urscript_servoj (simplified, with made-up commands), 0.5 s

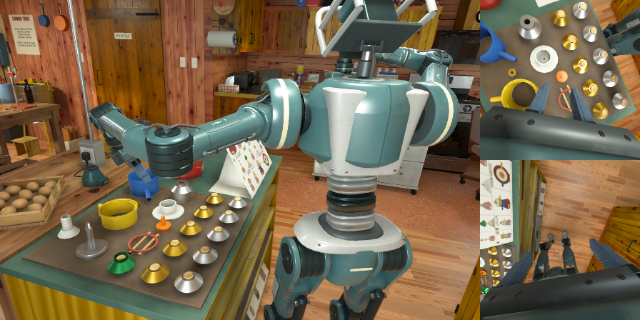R joints 119 37 -93 106 -63 98 -110, 396 -131 377, 0 0 -100, 0 -100 0, 110. L joints 100 132 -94 98 -72 95 -93, 140 583 202, 20 -35 -92, -87 -49 0, 40. Torso joints 484. Base. Camera -680 419 566, 92 -14 -36, -14 -99 3
right: servoj([2.0843, 0.6545, -1.6237, 1.8471, -1.1061, 1.7074, -1.9279])
right: rq_move(0)
left: servoj([1.7385, 2.3031, -1.6479, 1.7143, -1.2625, 1.6568, -1.6189])
left: rq_move(162)
set_torso([0.484])
set_base([0.000, 0.000, 0.0000])

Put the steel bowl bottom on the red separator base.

right: servoj([2.0834, 0.6547, -1.6247, 1.8477, -1.1070, 1.7066, -1.9275])
left: servoj([1.7708, 2.3280, -1.6960, 1.4276, -1.2285, 1.5747, -1.5801])
set_base([0.000, 0.000, 0.0001])
